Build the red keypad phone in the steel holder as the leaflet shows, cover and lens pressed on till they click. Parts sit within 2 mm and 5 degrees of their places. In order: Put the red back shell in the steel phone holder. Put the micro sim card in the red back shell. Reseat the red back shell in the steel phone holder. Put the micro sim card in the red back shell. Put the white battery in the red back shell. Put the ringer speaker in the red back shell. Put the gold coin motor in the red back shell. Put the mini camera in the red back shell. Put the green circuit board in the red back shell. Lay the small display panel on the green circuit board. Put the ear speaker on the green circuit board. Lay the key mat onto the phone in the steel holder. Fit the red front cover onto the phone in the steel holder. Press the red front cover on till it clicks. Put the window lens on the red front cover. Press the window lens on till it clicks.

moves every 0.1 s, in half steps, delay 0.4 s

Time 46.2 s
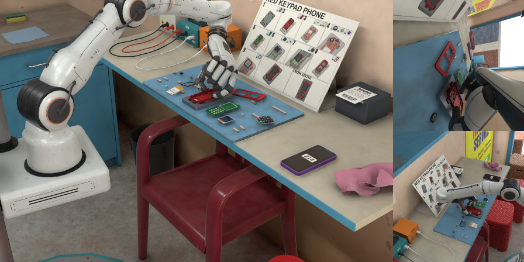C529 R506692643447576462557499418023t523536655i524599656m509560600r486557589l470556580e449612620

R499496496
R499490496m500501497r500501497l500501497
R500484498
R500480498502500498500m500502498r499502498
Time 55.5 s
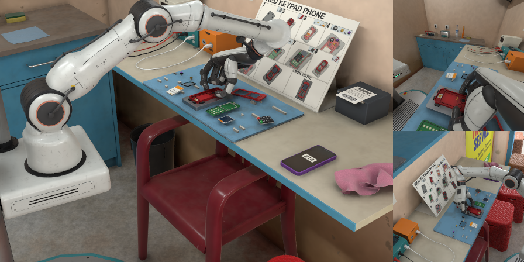C529 R510693645459586470443501582024t524535655i523599656m509562596r486558585l470557577e468615598

R498484498i501495498m500502498r499502498l500501499
R498482498
R500480500
R500486500
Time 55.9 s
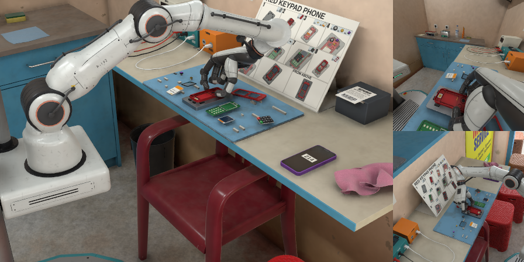C529 R510692645459586470443501582024t524535655i523600657m509563590r486559580l469559573e467615597

R498494498
hold
hold
R502484500506508491500
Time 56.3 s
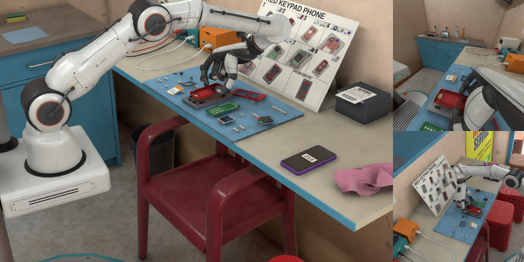C529 R510688646459586470443501582025t524535655i524599656m509564589r485560580l469559572e467614597

R505470503511516482500
R505466505512520479500
R505474507512524479500
R507478507512526479500
R507478507512526479500
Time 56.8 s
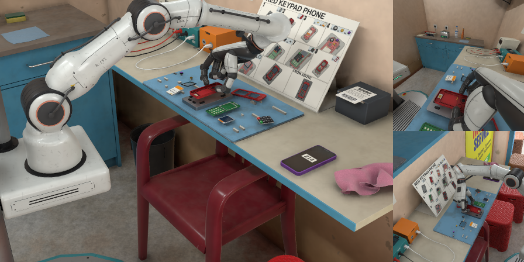C529 R510686646462589474446501584025t524535655i524599656m509564589r485560580l469559572e464607595

R507480507510526478500
R508480509508528478500
R506482509506528478500
R506484509506528478500
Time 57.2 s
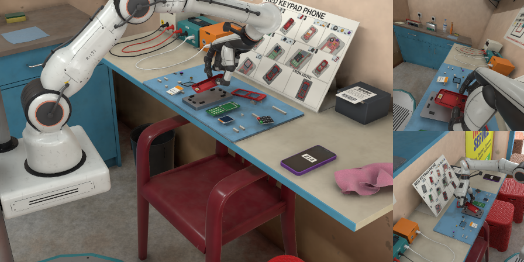C529 R512682648472595487461501592025t524535655i524599656m509564589r485560580l469559572e454595589

R506484509504526479500
R506484509504526479500
R504486511502528477500
R504488511500528478500
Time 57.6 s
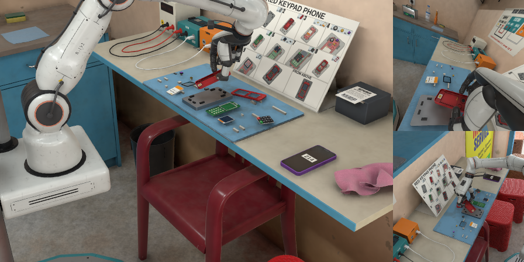C529 R515679651485599496481501598025t524535655i524599656m509564589r485560580l469559572e443586584

R504488511500526478500
R504490511500528478500
R502490512498528480500
R503490514496526480500
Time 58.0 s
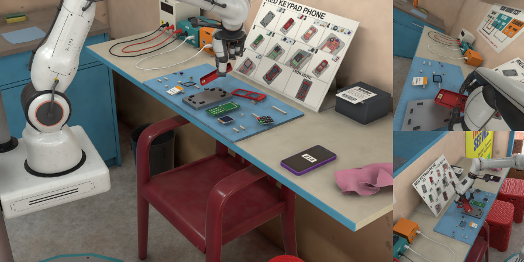C529 R517676654499600499502502600025t524535655i524599656m509564589r485560580l469559572e432579581

R503490514494526479500
R503492514494526479500
R503492514494526481500
R502494512495524483500
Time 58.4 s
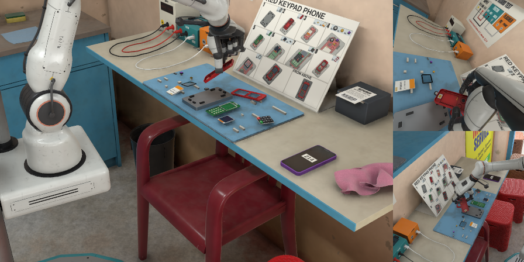C529 R519675657513599496523501597025t524535655i524599656m509564589r485560580l469559572e422576579

R502496512493520483500
R502500512493518485500
R503500514493520485500
R500500512491520485500
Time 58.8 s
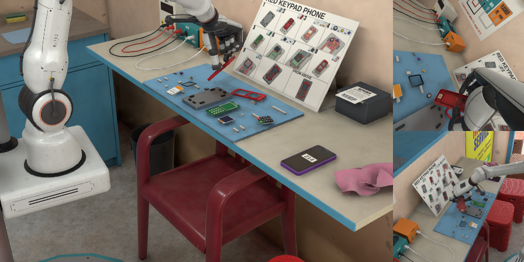C529 R521674659524596487542502591025t524535655i524599656m509564589r485560580l469559572e417575579

R502502512489520486500
R505504513489522486500
R505506515487524484500
R505506515484524483500
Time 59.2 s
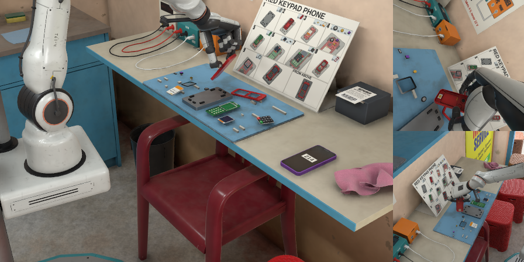C529 R522674662531592478556501583025t524535655i524599656m509564589r485560580l469559572e416575582

R505506515484524483500t501506498i500495499m500500499r500501499
R505506513482526483500
R503508514480526483500
R500508512478522484500
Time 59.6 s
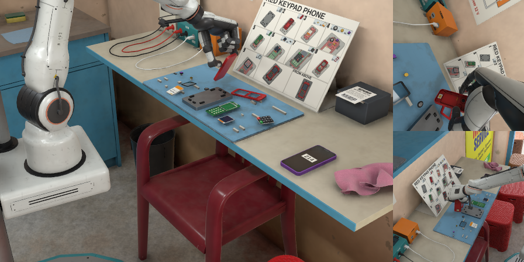C529 R524675664535586464570501572025t524535655i524599656m509564589r485560580l469559572e419577589

R500506508477518484500
R497504505481514485500
R498502500488506492500
R500500498495502497500
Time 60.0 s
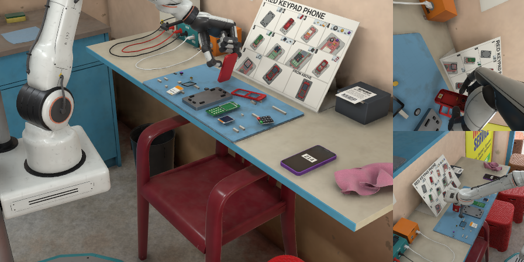C529 R525676666536577447582500557025t524536655i523600657m509564589r486561579l469559572e423583602

R500498498
hold
hold
R495498505491498498500
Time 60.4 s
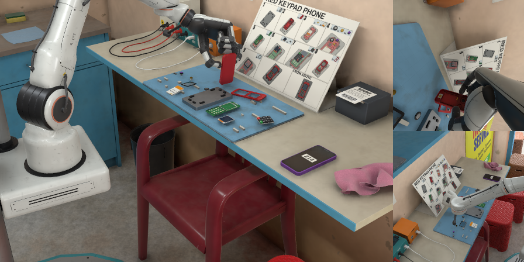C529 R525676667537568436587499550025t524536655i523600657m509564589r486561579l469559572e424587608

R490498512482496493500
R489500514478498490500
R491500514477500486500
R491504514477500486500
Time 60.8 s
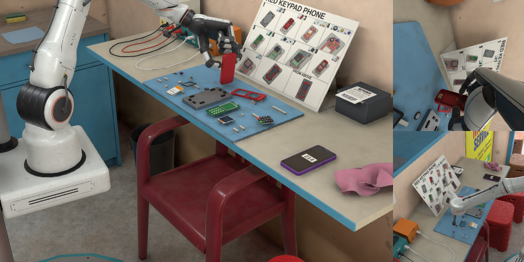C529 R525676667538567436587499550025t524536655i523600657m509564589r486561579l469559572e424587609

R490502512479500488500
R490502510479500488500
R492504510480500490500
R492504510480500490500
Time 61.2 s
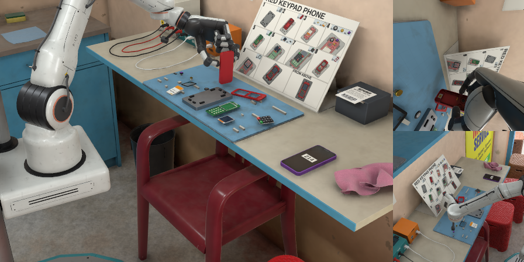C529 R523676671543552427586500551025t524536655i523600657m509564589r486561579l469559572e425593617

R493502507484500491500
R494502503491500494500
hold
hold
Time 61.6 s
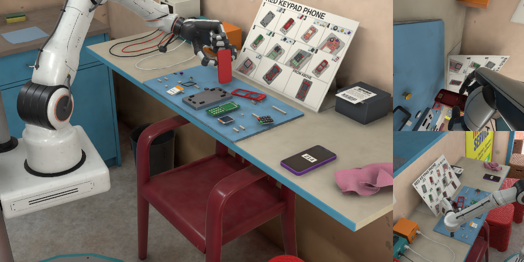C529 R521676673547537420586501551025t524536655i523600657m509564589r486561579l469559572e425599624

hold
hold
hold
hold
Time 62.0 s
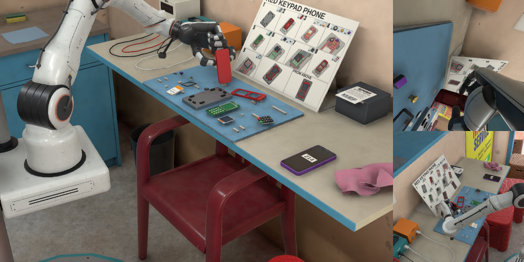C529 R521676674548530418586501551025t524536655i523600657m509564589r486561579l469559572e425601626

hold
R504492487512500508500
R510488480525500515500
R513486475532500518500
R511492475532500518500
R510492476532500516500
R511492475532498516500
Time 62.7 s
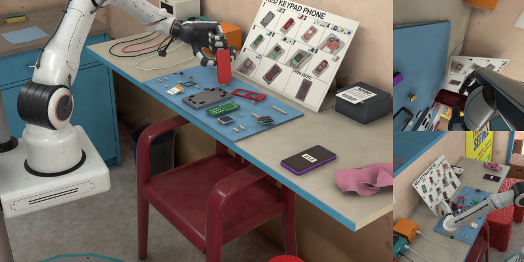C529 R522675672546540421586501551025t524536655i523600657m509564589r486561579l469559572e425597622

R510492480530496519500
R507492482530494519500
R501492485527488515500
R499492484523480514500
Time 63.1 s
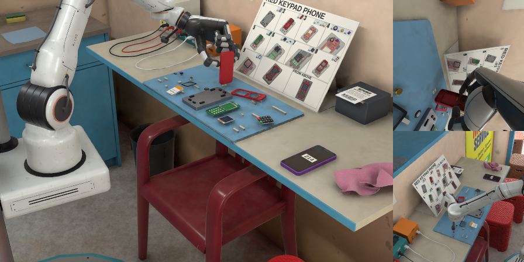C529 R524676668540562433586501552025t524536655i523600657m509564589r486561579l469559572e424588610

R497492482521476514500
R495492483520474517500
R494490481518474517500
R494488481517474515500
